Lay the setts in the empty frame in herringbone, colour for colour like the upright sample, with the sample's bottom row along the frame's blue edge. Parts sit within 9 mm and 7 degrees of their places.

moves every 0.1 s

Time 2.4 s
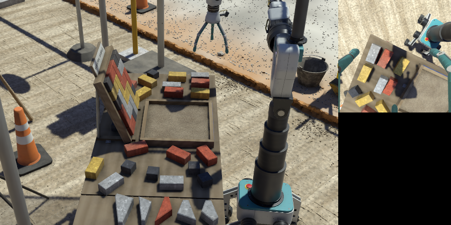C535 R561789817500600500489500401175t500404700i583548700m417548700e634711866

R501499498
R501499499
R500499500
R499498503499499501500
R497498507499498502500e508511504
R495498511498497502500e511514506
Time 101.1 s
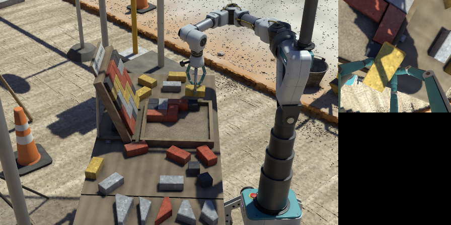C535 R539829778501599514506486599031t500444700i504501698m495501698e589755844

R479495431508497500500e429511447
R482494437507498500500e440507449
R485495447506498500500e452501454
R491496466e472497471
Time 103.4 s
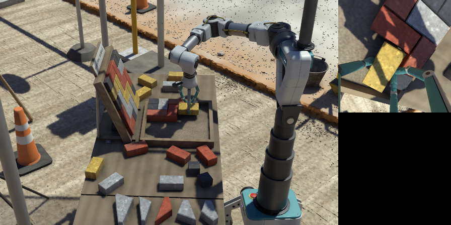C535 R531841756501597523502477597031t500444699i504501698m495501698e563763822

R499510498
hold
hold
R501498499
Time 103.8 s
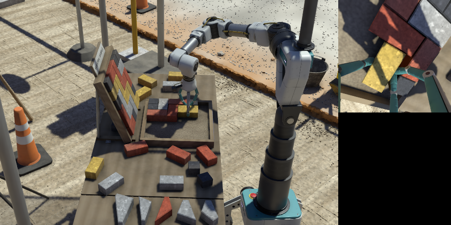C535 R530844756501597523502477597031t500444699i504501698m495501698e563764821

hold
hold
Rt500484500i509505500m491505500
Rt500480498i507504498m493504498
Rt500479498
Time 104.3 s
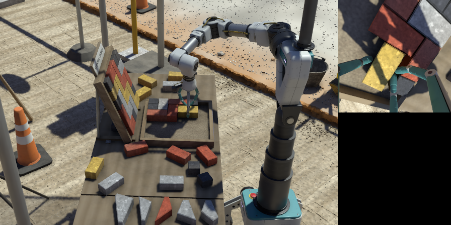C535 R530844756501597522502478597048t500431699i510504697m489504697e563764821

Rt500497499i509505499m491505499
R501501499501500500500t500508501i505503501m496503501
Rt500511501i501501502m500501502
Rt500507501i497499503m503499503
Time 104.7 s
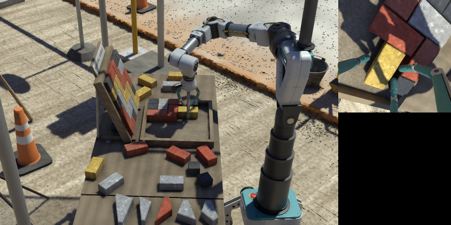C535 R530844756501597523502477597056t500432699i516508697m484508697e563764821

hold
Rm502500502
Rm503501501
Rm503502501
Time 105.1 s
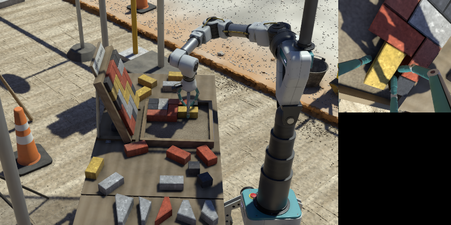C535 R530844756501597523502477597050t500435699i513507699m486506699e563764821

Rm503504500
Rm501504500
Rm499503499
R501498499m496501498
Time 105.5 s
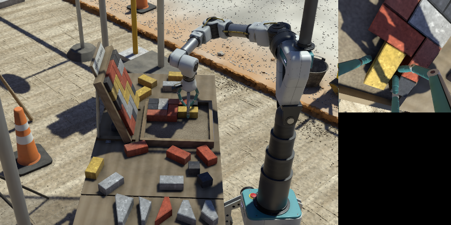C535 R530844756501597523502477597050t500435699i513507699m489509699e563764821

R501494500m493500498
R502490501m495498500
R502489509m500499501
R502491517
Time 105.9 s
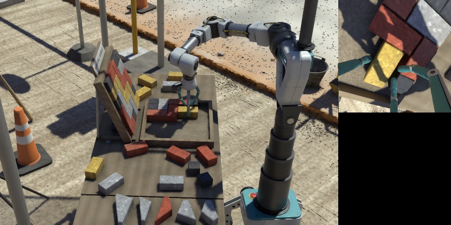C535 R530842757501597523502477597053t500435699i513507699m484508698e564763822

R502494519i500501500m503500501
R501494515t500502501
R501485512500500500500t500508501
R499475513t500510500
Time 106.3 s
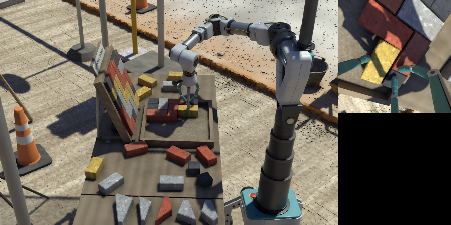C535 R530841762501597523502477597053t500432700i513508699m486508699e567762826

R497474529498501500500t500513499
R495482547497501500500
R493491562495501501500t500497500
R492497569495501501500t500492500
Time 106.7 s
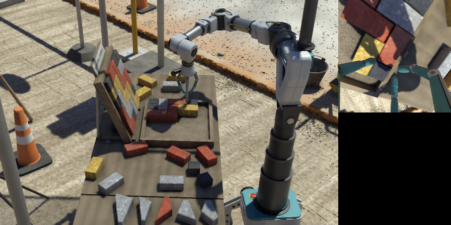C535 R529834772501598521502479598045t500445699i513508699m486508699e576758835

R492500570495501501500t500492500
R491501570495501501500
R492501570495501500500
R491501570495501501500
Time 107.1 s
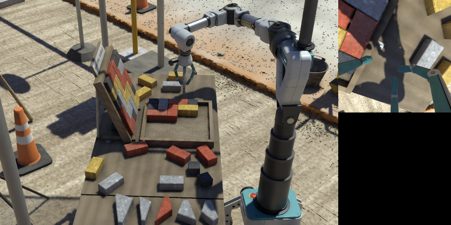C535 R526834795501599514503486599051t500436699i513508699m486508699e592755846

R491501570496501501500
R492501570496501501500
R492501570496500501500
R491501570495500501500
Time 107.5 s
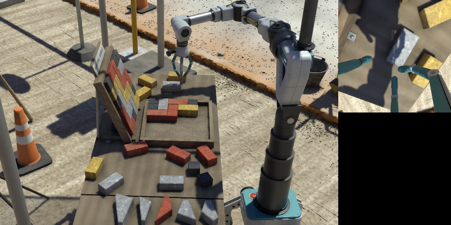C535 R522835820501600508505492600051t500436699i513508699m486508699e603753851

R492501570495501501500e515494506
R492501569495501500500
R493500563496501501500
R494500553497501501500
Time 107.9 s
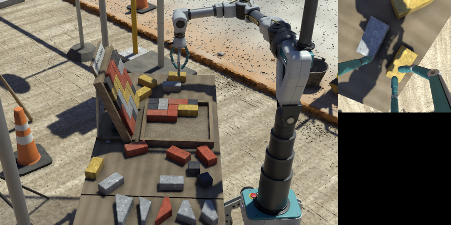C535 R519836843501600502505498600051t500436699i513508699m486508699e607752853

R497500535
hold
hold
hold
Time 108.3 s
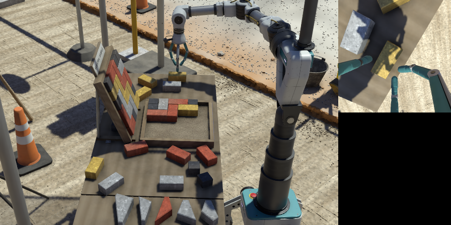C535 R518836852500600500506500600051t500436699i513508699m486508699e607752853

hold
R501498499500500500500
hold
R500503499
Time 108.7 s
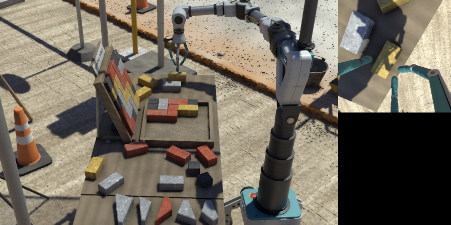C535 R518836852500600500506500600051t500436699i513508699m486508699e607752853

R499512498
R499521498
R499526498
R500526499500499500500
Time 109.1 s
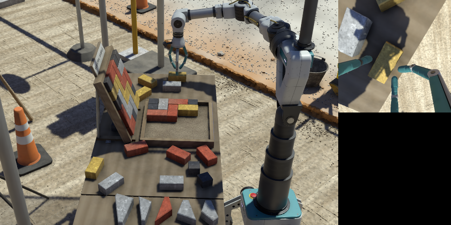C535 R517843851500600500506500600051t500436699i513508699m486508699e606753852

R501521499
R502515499
R502508499
hold
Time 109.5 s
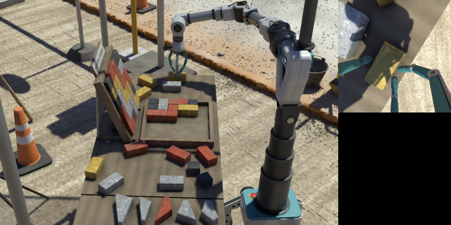C535 R517848852500600500505500600051t500436699i513508699m486508699e605755852

hold
hold
hold
Rt500520500i487492497m513493497
hold
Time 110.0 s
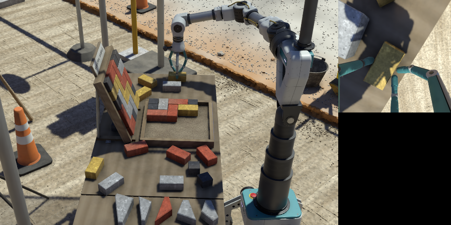C535 R517849851500600500505500600034t500444699i506504698m493504698e605755852

Rt500518500m510494497
Rt500520499i492493497m509493497
R501498500t500520498i488489494m513489494
Ri487487493m514487493
Ri487485492m513485492
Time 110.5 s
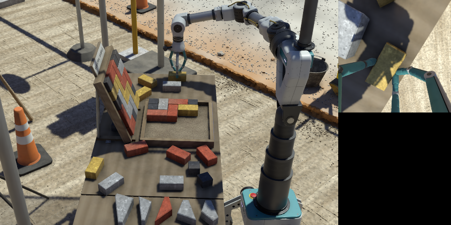C535 R517849852500600500505500600031t500447699i505505698m496505698e605755852

Ri488484492m512483492
Ri488483492m512482492
hold
hold
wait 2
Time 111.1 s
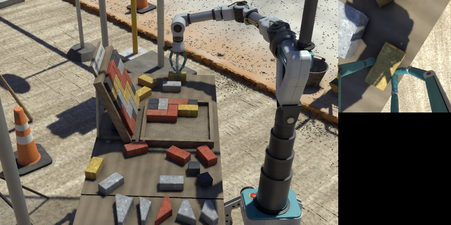C535 R517849852500600500505500600031t500445699i505503698m496503698e605755852

R501487498
R501474497
R502456495500499500500
R504444490500496501500
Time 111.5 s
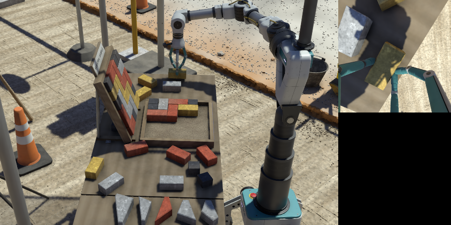C535 R517841851500600500505500600031t500445699i505502698m496502698e606754852

R510444472500487502500
R516455452500477503500
R522471435501469504500
R524483427501465504500
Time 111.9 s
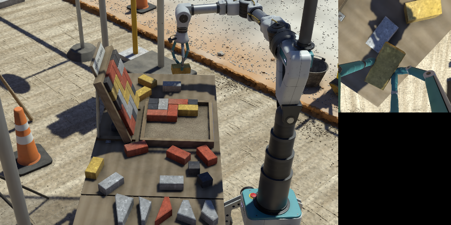C535 R522828837496600501480498598031t500445699i505502698m496502698e611750854

R525491424501464504500
R525493423501463504500
R525494423502463504500
R526494423503463504500
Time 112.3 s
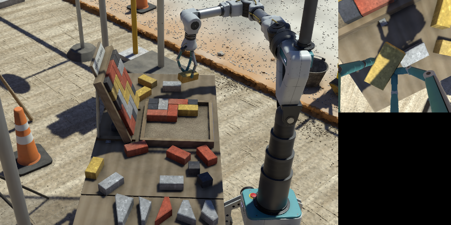C535 R528826815491600501446494584031t500445699i505502698m496502698e614749855

R526495423503463504500e490501498
R526495423503463504500e483501495
R526495423504463504500e476501493
R525496424505463504500
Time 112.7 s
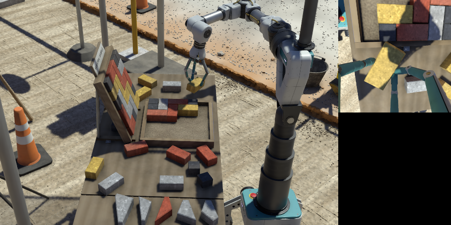C535 R537826787485599501415486550031t500445699i505502698m496502698e608750853

R525497425505464504500
R524497427506465504500
R522498435505469503500
R518498447504474502500
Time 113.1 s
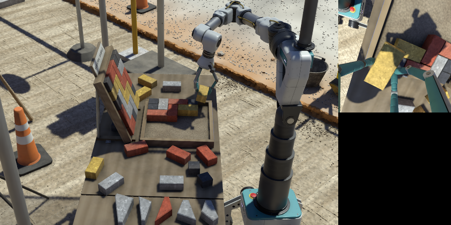C535 R544825765480598501403480514031t500444699i505502698m496502698e593753847

R512498466502484501500
hold
R504497494
R502497498500499500500
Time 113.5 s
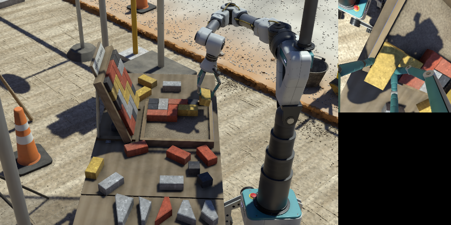C535 R546825759479598500402479503031t500444699i505502698m496502698e586754843

hold
hold
R501511498
R501523498501500500500
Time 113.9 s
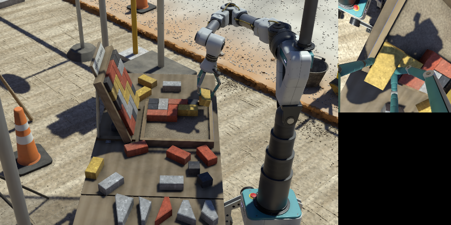C535 R545827759479598500402479503031t500444699i505502698m496502698e586754843

R502529499
R501526500
R501521501
R501519502
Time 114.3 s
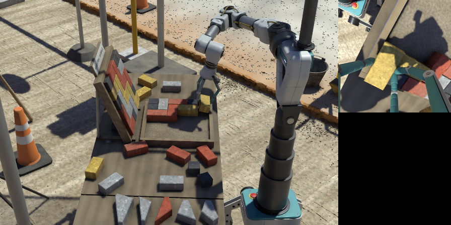C535 R545836759479598501402479503031t500444699i505502698m496502698e586758842

R501516503
R501513503
R500508502
R501505500
